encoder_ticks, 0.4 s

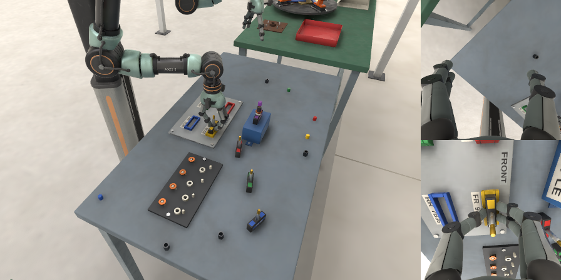R joints -26 -4 114 -6 -87 28, 280 -230 859, 3 -4 -100, 87 -49 4, 14, tips 0 -15 146, 12 16 146, -12 16 146. L joints 19 4 93 4 -111 108, 509 259 994, 0 0 -100, 31 -95 0, 126, tips 0 75 145, 12 -74 147, -12 -74 147. Torso joints 885. Base. Camera 215 -973 1512, 5 71 -70, 100 -8 0
1755,2000,3345,1982,1063,2364,14,0,-15,146,12,16,146,-12,16,146,2263,2088,3102,2089,782,3282,126,0,75,145,12,-74,147,-12,-74,147,885,0,0,2048

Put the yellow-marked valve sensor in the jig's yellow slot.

1756,2000,3344,1982,1064,2364,24,0,-19,146,12,21,146,-12,21,146,2263,2088,3102,2089,782,3282,126,0,75,145,12,-74,147,-12,-74,147,885,0,0,2048
